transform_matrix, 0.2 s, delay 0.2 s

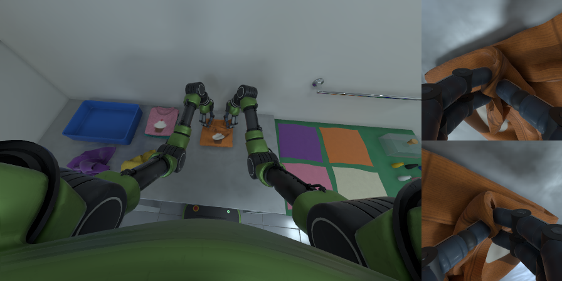R 592 -60 53, -41 8 -91, -74 -60 29, 0, tips 0 -9 144, 12 8 146, -12 6 146. L 590 69 53, -41 -6 -91, 72 -63 -29, 2, tips 0 12 144, 12 -8 146, -12 -6 146. Base. Head 5 62. Camera 99 6 784, 46 4 -88, 9 -100 0
right matrix: 0.525 -0.744 -0.414 0.592 -0.794 -0.603 0.076 -0.060 -0.306 0.289 -0.907 0.053; gripper: 0.000; thumb: 0.000 -0.009 0.144; index: 0.012 0.008 0.146; middle: -0.012 0.006 0.146
left matrix: 0.551 0.725 -0.413 0.590 0.777 -0.626 -0.063 0.069 -0.304 -0.287 -0.908 0.053; gripper: 0.002; thumb: 0.000 0.012 0.144; index: 0.012 -0.008 0.146; middle: -0.012 -0.006 0.146
base: 0.000 0.000 0.000
head: 0.089 1.083

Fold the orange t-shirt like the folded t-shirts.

right matrix: 0.548 -0.765 -0.339 0.597 -0.795 -0.602 0.074 -0.058 -0.261 0.229 -0.938 0.051; gripper: 0.029; thumb: 0.000 -0.024 0.145; index: 0.012 0.023 0.147; middle: -0.012 0.023 0.146
left matrix: 0.573 0.746 -0.338 0.594 0.777 -0.626 -0.064 0.067 -0.260 -0.226 -0.939 0.052; gripper: 0.029; thumb: 0.000 0.023 0.146; index: 0.012 -0.022 0.146; middle: -0.012 -0.022 0.147
